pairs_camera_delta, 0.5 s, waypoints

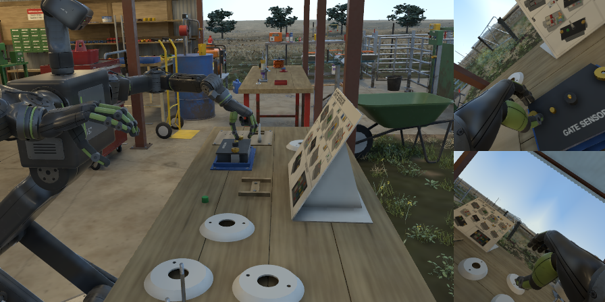R -210 -12 804, 71 64 30, 69 -72 -12, 70, tips 15 5 125, 21 89 126, 4 89 125, -12 90 122, -27 91 108. L 63 -61 1557, 10 96 26, -99 6 15, 31, tips 26 -23 125, 24 -69 125, 6 -69 126, -10 -40 66, -21 -39 60. Base. Camera 460, -3 -96 -29

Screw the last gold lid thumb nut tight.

R: position x=+0 y=-1 z=+2 rotation rx=+0.6 ry=-0.1 rz=+0.2 grip=-1 thumb thumb_x=+0 thumb_y=+0 thumb_z=+0 index index_x=+0 index_y=+0 index_z=+0 middle middle_x=+0 middle_y=+0 middle_z=+0 ring ring_x=+0 ring_y=+0 ring_z=+0 little little_x=+0 little_y=+0 little_z=+0 | L: position x=-14 y=+2 z=+5 rotation rx=+0.2 ry=-11.8 rz=-1.9 grip=-2 thumb thumb_x=-19 thumb_y=-3 thumb_z=-1 index index_x=+0 index_y=+0 index_z=+0 middle middle_x=+0 middle_y=+0 middle_z=-1 ring ring_x=+0 ring_y=-1 ring_z=-1 little little_x=+0 little_y=-1 little_z=-1 | base forward=+0 left=+0 turn_left=+0.0
